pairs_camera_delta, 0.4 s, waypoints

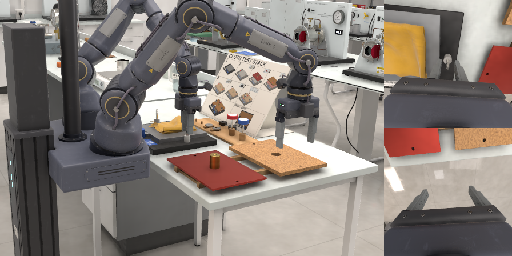R 285 35 1428, -2 96 28, 87 -12 48, 100. L -16 3 1834, -2 96 29, 49 26 -83, 30. Base. Camera 593, 2 -96 -28

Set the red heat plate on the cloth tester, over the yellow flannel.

R: position x=+0 y=+0 z=+0 | L: position x=+21 y=-23 z=-69 rotation rx=+0.0 ry=+0.0 rz=+0.1 grip=+18 | base forward=+0 left=+0 turn_left=+0.0
